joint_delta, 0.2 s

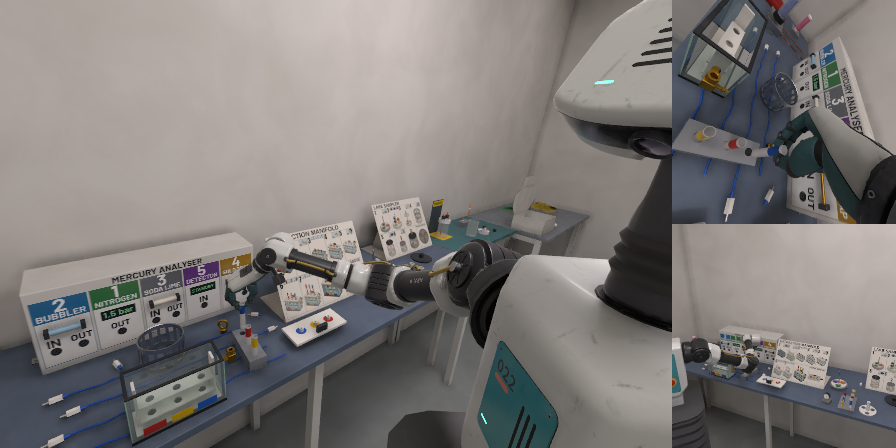R joints 17 55 79 60 -62 -36, 490 -586 141, 9 -24 -97, 94 35 0, 8, tips 15 33 124, 24 55 126, 6 57 125, -10 43 56, -22 42 51. Torso joints 441. Base. Camera 247 202 685, -2 -95 -33, -100 0 7

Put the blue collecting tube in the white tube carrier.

R518494558450454581492t501511496i499494498m500494498r500500500l501499500 B500500500
